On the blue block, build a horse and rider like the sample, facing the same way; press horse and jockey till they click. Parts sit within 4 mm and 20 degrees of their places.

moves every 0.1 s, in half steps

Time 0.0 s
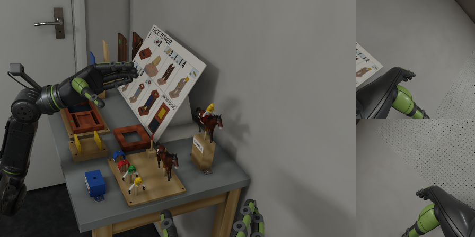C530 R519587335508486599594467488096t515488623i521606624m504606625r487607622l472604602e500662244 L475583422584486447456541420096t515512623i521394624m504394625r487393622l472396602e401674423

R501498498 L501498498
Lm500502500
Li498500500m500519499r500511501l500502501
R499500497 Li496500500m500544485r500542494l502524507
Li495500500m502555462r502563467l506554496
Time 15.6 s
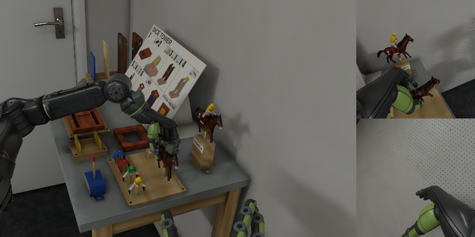C530 R519587335508487599593467488096t515488623i521606624m504606625r487607622l472604602e500662244 L506643441519589458410499457016t515475624i516431625m506457574r490460566l479461560e403628445

Lt499496500i499504500
Lt499496500i499504500
Lt500496500i500505500
Lt500501500i500505500
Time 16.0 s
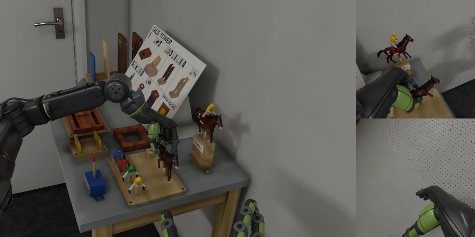C530 R519587335508487599593467488096t515488623i521606624m504606625r487607622l472604602e500662244 L506643441519589458410499457010t515471625i515435626m506457574r490460566l479461560e403628445

Lt500499500i500501500
Lt501493498i501505498m500500499r500500499l500500499
Lt501487497i501509497m500500497r500500497l500500497
Lt501485496i502513496
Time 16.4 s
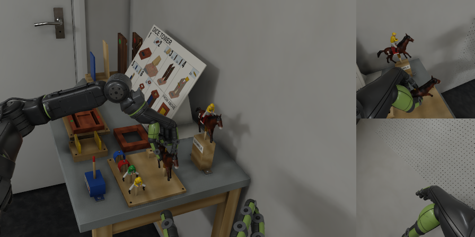C530 R519587335508487599593467488096t515488623i521606624m504606625r487607622l472604602e500662244 L506643441519589458410499457008t515470624i515437625m506457573r490460564l479461558e403628445

Lm500500497r500500497l501500497
Lt501486496i502513496m500500497r500500497l501499498
Lm500500497l501499498
Lm500500497r500500497l500500498
L499496497m500500497l500500498
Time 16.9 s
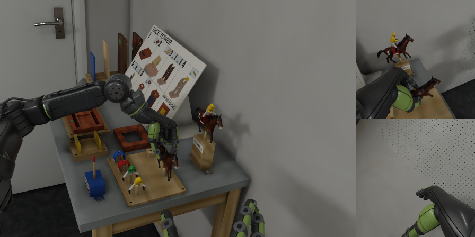C530 R519587335508487599593467488096t515488623i521606624m504606625r487607622l472604602e500662244 L506643441519589458410499457008t515470624i515437625m506456569r490460560l479460555e403628445

L499488497m500500497r500499497l500500498
L499476497
L497456498m500500497r500499498l500499498
L491438496
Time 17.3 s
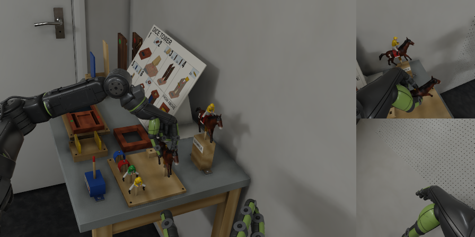C530 R519587335508487599593467488096t515488623i521606624m504606625r487607622l472604602e500662244 L506638441519589458410499457008t515470624i515437625m507456565r490459558l479460552e404626446

L475426490
L458424483m500499498r499499499l500499499
L437446476
L416474471
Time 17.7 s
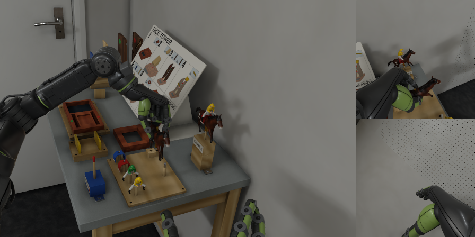C530 R519587335508487599594467488096t515488623i521606624m504606625r487607622l472604602e500662244 L497623438520589458410500457008t515470624i515437625m507455563r490458556l478458551e404627446

L406492467r500498499
L404498466e468558480
L406500467e469552478
L409500467
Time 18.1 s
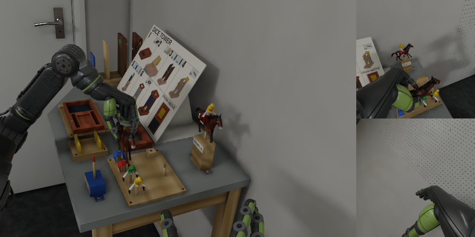C530 R519587335508487599593467488096t515488623i521606624m504606625r487607622l472604602e500662244 L476623432520588458410500457008t515470624i515437625m507455562r490457556l478458551e397640441

L421502470
L435506475e469528478
L456508482499500502500e465514481
L474510489e476510486
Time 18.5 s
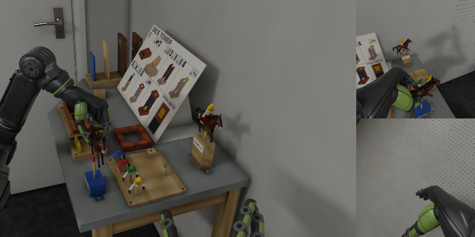C530 R519587335508487599593467488096t515488623i521606624m504606625r487607622l472604602e500662244 L461624427520588458410500457008t515470624i515437625m507455562r490457556l478458551e391647437

Le486506493
L499500497
hold
hold
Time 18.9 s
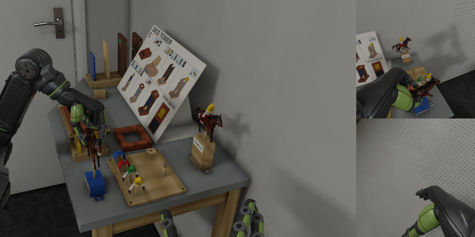C530 R519587335508487599593467488096t515488623i521606624m504606625r487607622l472604602e500662244 L460625426520588458410499457008t515470624i515437625m507455562r490457556l478458551e390648436

L501500498
L501502496500498500500e489502495
L501504496e483500493
L501504498e483500493
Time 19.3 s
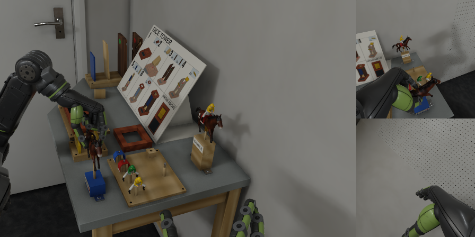C530 R519587335508487599593467488096t515488623i521606624m504606625r487607622l472604602e500662244 L460626426520588458410499456008t515470624i515437625m507455562r490457556l478458551e388647435

L501504498
L501504498
L501502498
hold
hold
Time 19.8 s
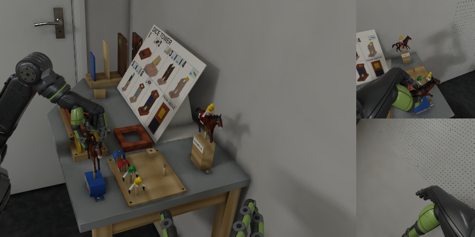C530 R519587335508487599593467488096t515488623i521606624m504606625r487607622l472604602e500662244 L460627426520588458410499456008t515470624i515437625m507455562r490457556l478458551e387648435

L501504498t503476492i504522492m500500501r500501501l500500501
L501512498t505465484i507533484
L501518498t505463482i507534482
L501522498t505463482i507535482r500499500
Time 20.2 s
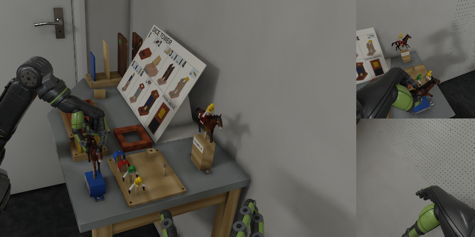C530 R519587335508487599593467488096t515488623i521606624m504606625r487607622l472604602e500662244 L460630426521588457410500456006t516468624i515438625m507455563r490458557l478458551e386650433

L501526498
L499534497502500501500r500499499l501500499
L501542498m500500499
L501544498
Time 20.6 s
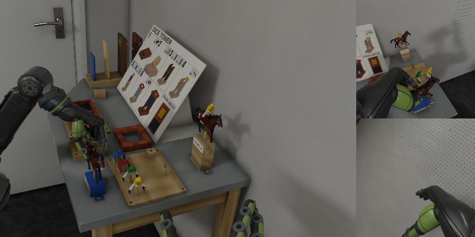C530 R519587335508487599593467488096t515488623i521606624m504606625r487607622l472604602e500662244 L460636426521588458410501456006t517468624i515438625m507455563r490457556l478458551e383654430

L502528497
L501532496
L499538497
L501542498
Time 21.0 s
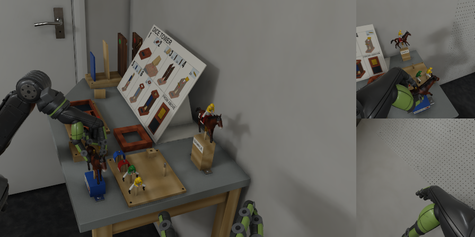C530 R519587334508486599593467488096t515488623i521606624m504606625r487607622l472604602e500662244 L460637426524588459410503456006t520467624i516437625m507455562r490457556l478458551e382657428

L501542498
L502542497
L504502505500500500500
hold
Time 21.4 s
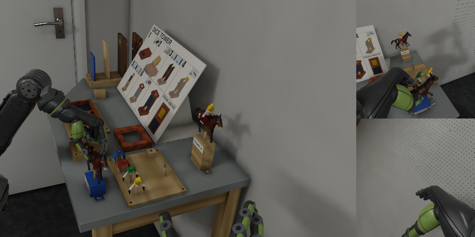C530 R519588334508487599593467488096t515488623i521606624m504606625r487607622l472604602e500662244 L461636427524588459410504456006t520468624i515439625m507455562r490457556l478458551e383656428

hold
hold
hold
L503504499
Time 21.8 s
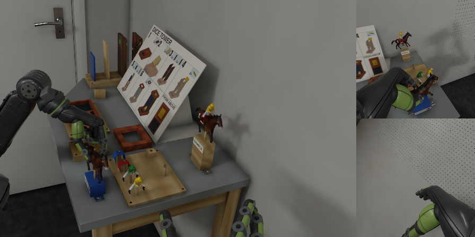C530 R519587334508486599593467488096t515488623i521606624m504606625r487607622l472604602e500662244 L461636427525588459410504456006t520468624i515439625m507455562r490457556l478458551e383657428

L503502499
L501500498
hold
L501498498
L501496498499508502500
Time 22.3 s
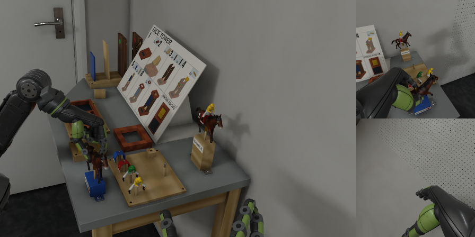C530 R519587335508487599593467488096t515488623i521606624m504606625r487607622l472604602e500662244 L460636427524588458410504456006t520468624i515438625m507455562r490457556l478458551e383657428

L501496496499520502500t500467484i506532484
L501496496500518500500t500484495i503516495
Lt501501500i500499500
Lt501503500i499498500
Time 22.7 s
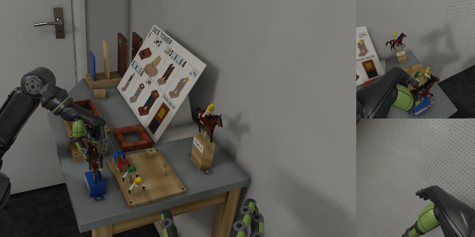C530 R519587335508487599593467488096t515488623i521606624m504606625r487607622l472604602e500662244 L460636427520588456406503465008t519469624i516437625m507455562r490457556l478458551e384656429

Lt501504500i499496500
Lt499506500i500495500m500500502r500501502l500501501
Lt497505500m500501507r500502506l500502505
Lt497503500i500499500m500501509r500501504l500502504
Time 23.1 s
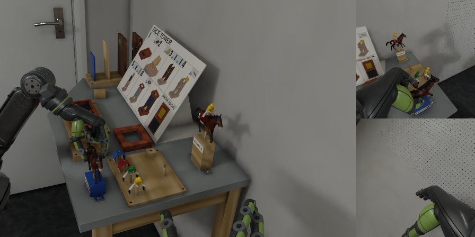C530 R519587335508487599593467488096t515488623i521606624m504606625r487607622l472604602e500662244 L460636427520588456406503465015t519474624i515432625m507456563r490457557l478459551e384656429

Lt497500500m500501507r500503504l500500504
Lm499500505r500502504l501501504
Ll501501504
Lm500500502
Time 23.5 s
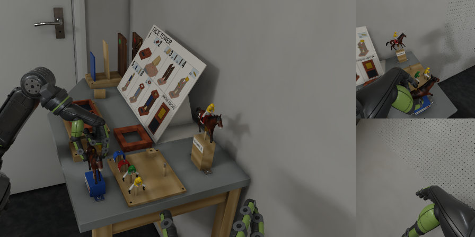C530 R519587335508487599593467488096t515488623i521606624m504606625r487607622l472604602e500662244 L460636427520588456406503465015t516475624i515432625m506457572r490460563l479461557e384656429

Lr500500502l500500502
Lt500503500i500497500
L499490502t500504500i500496500r500499501
L497480508t500502500i500498500
L498464518502500501500t500505500i500495500
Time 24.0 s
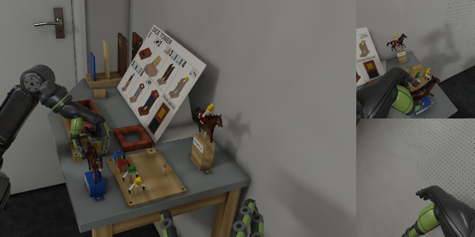C530 R519587335508487599593467488096t515488623i521606624m504606625r487607622l472604602e500662244 L460634428520587456406503465020t515478624i515429625m507457574r490460566l479461560e385655430

L501450530501498503500
L528460544504496505500
L562488555507494507500
L568524556510492510500e511462520
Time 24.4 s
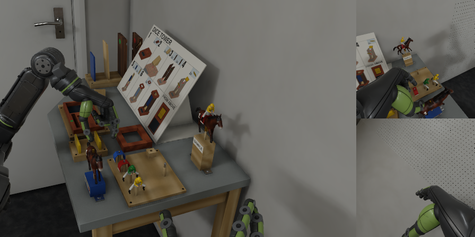C530 R519587335508487599593467488096t515488623i521606624m504606625r487607622l472604602e500662244 L466627437518589459407501463026t515481624i515425626m507457574r490460566l479461560e390645437

L556556553513492509500e497482505
L538572536512492508500e487504494
L523576516509494504500e483518486
L513560499e480518484
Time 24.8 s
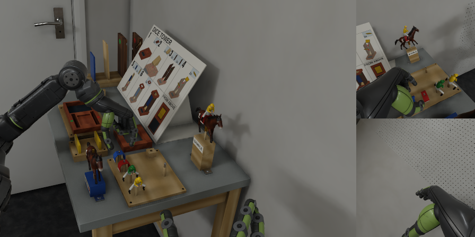C530 R519587335508487599593467488096t515488623i521606624m504606625r487607622l472604602e500662244 L475642446514593466409498458026t515481624i515425626m507457574r490460566l479461560e389643437

L507538493503498499500e485516487
L503518492
L501506496
hold
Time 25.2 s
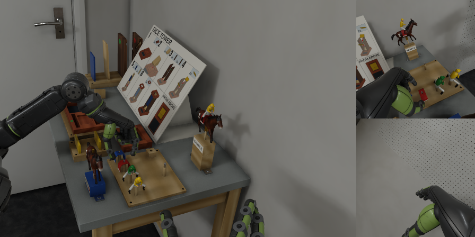C530 R519587335508487599593467488096t515488623i521606624m504606625r487607622l472604602e500662244 L476647445514594468410499457026t515482624i515425626m507457574r490460566l479461560e386646435

hold
L502504497
L505510493
L505520489
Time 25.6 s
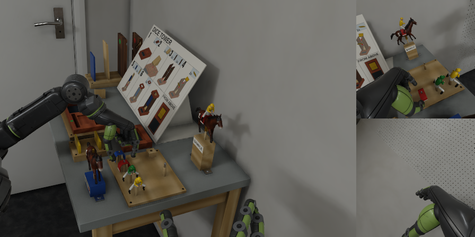C530 R519587335508487599593467488096t515488623i521606624m504606625r487607622l472604602e500662244 L476649445514594468410499457026t515482624i515425626m507457574r490460566l479461560e386646435

L506526487
L505522489
L503514492
L501506496
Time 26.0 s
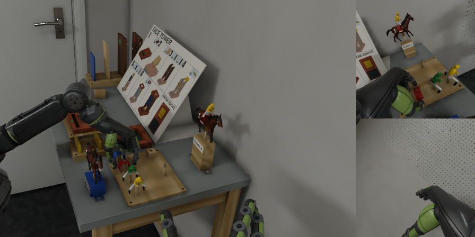C530 R519587335508487599593467488096t515488623i521606624m504606625r487607622l472604602e500662244 L477654443514594468410499457026t515482624i515425626m507457574r490460566l479461560e385648434

hold
hold
Lt500494500i500505500
hold
Li500505500
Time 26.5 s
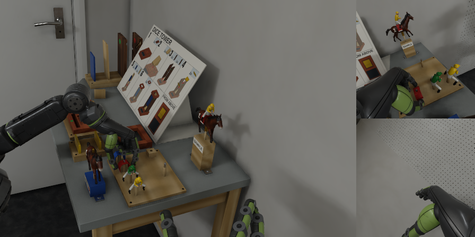C530 R519587335508487599593467488096t515488623i521606624m504606625r487607622l472604602e500662244 L477654443514594468410499457020t515477624i515428626m507457574r490460566l479461560e385648433

Lt500496500i500505500
Lt500497500i500505500
Lt500497500i500506500
Li500504499
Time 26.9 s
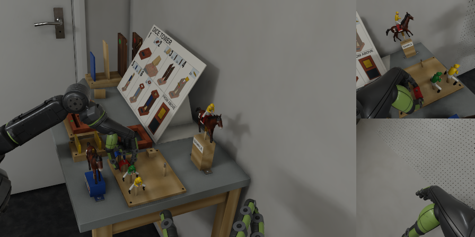C530 R519587335508487599593467488096t515488623i521606624m504606625r487607622l472604602e500662244 L477654443514594468410499457016t515475624i515432626m507457574r490460566l479461560e385648433

Lt500493499i501507498m500500498r500500498l500500498
Lt500491498i501508498m500500497r500500497l501500497
Lt500489498i501509498m500500497
Lt501490498m500500497r500500497l501499497
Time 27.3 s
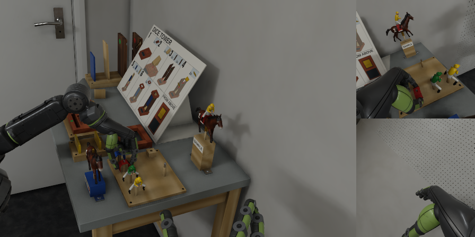C530 R519587335508487599593467488096t515488623i521606624m504606625r487607622l472604602e500662244 L477654443514594468410499457015t515474624i515433626m507457571r490460563l479461557e385648433

Lm500500497r500500497
Lm500500497l500500498
L501494498m500500497r500500497l500500498
L501484498
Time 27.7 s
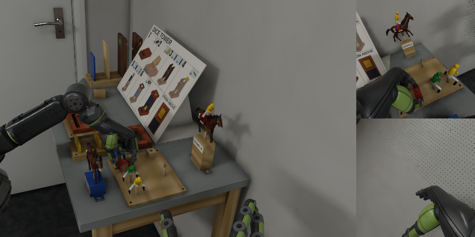C530 R519587335508487599593467488096t515488623i521606624m504606625r487607622l472604602e500662244 L477654443514594468410499457015t515474624i515433626m507457567r491460560l479460555e385648434

L499468497m500500497r500499497l500499498
L499450497
L494434491
L485420480499500502500m500499498r499499499l500499498
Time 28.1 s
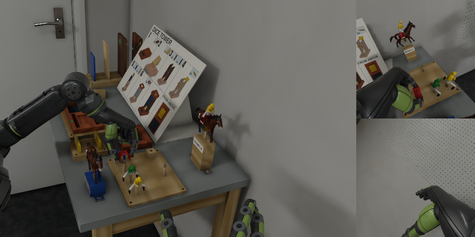C530 R519587335508487599593467488096t515488623i521606624m504606625r487607622l472604602e500662244 L477646443514594468410499457015t515474624i515433626m507457565r491459557l479459553e388645437

L475416469
L471416461501500503500
L460432456m500499499r500499499
L445456450e496498499
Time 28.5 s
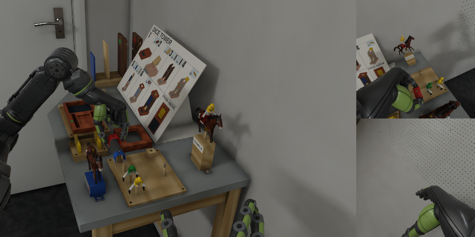C530 R519587335508487599593467488096t515488623i521606624m504606625r487607622l472604602e500662244 L470627434513594468410498457015t515474624i515433626m507456563r490458556l478459551e393640440

L444488454
L457518468
L475530480e468528476
L490526490e470514480
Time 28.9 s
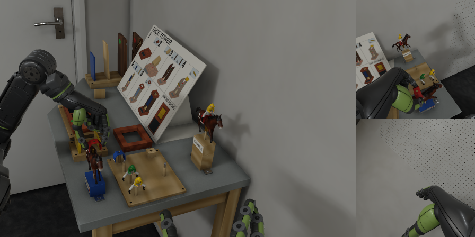C530 R519587335508487599593467488096t515488623i521606624m504606625r487607622l472604602e500662244 L460627428513594468410498457016t515474624i515433625m507455562r490458556l478458551e388645436

L498516496e477506487
Le492502494
hold
hold
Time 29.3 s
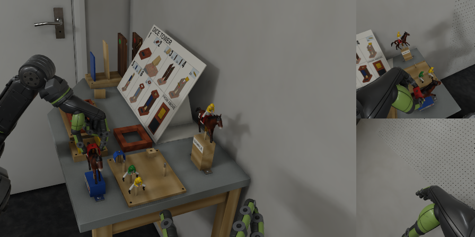C530 R519587335508487599593467488096t515488623i521606624m504606625r487607622l472604602e500662244 L460631427513594467410498457016t515474624i515433626m507455562r490458556l478458551e385645435

hold
L501502498
L501504498497498501500
L501504498
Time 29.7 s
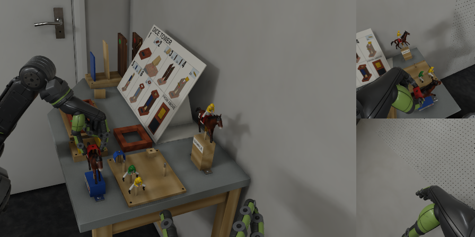C530 R519587335508487599593467488096t515488623i521606624m504606625r487607622l472604602e500662244 L460631427513593466410497457016t515474624i515433625m507455562r490458556l478458551e385646434

L503504499497500501500
L503504499
L501506498
L499506497
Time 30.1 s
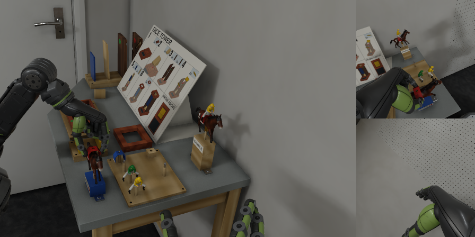C530 R519587335508487599593467488096t515488623i521606624m504606625r487607622l472604602e500662244 L460633427513593465410496457016t515474624i515433625m507455562r490458556l478458551e384647434

L499504497
L501502498
hold
hold
hold
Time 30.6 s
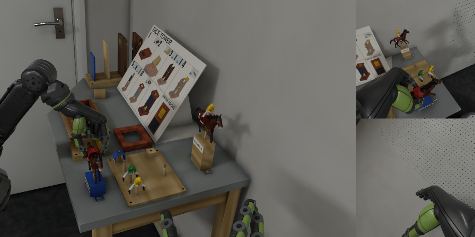C530 R519587335508487599593467488096t515488623i521606624m504606625r487607622l472604602e500662244 L460634427513593466410496457016t515474624i515433626m507455562r490458556l478458551e384647433

L501502498
L501504498501500503500
L501506498
L501506498
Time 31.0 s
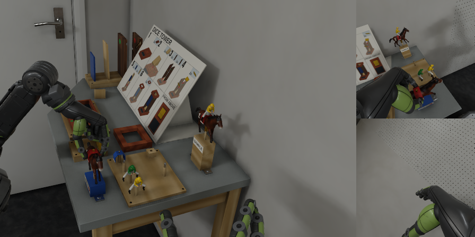C530 R519587335508487599593467488096t515488623i521606624m504606625r487607622l472604602e500662244 L460635427512593466410495457016t515474624i515433626m507455562r490458556l478458551e384647433

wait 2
Lt500493499i501507499
Lt500498500i500502500
Lt500501500i500499500
Lt500503500i500497500
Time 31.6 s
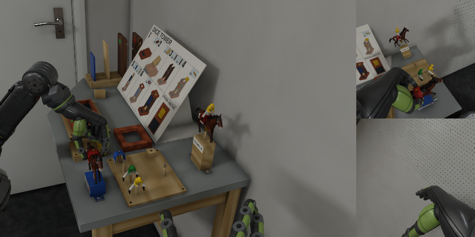C530 R519587335508487599593467488096t515488623i521606624m504606625r487607622l472604602e500662244 L460635427512593466410495457018t515476625i515431626m507455562r490458556l478458551e384648433

Lt500505500i500495500
Lt500505500i500495500m500501505r500500503l500500503
Lt500503500i500497500m500502507r500501504l500501503
Lt500501500m500501508r500502507l501502506
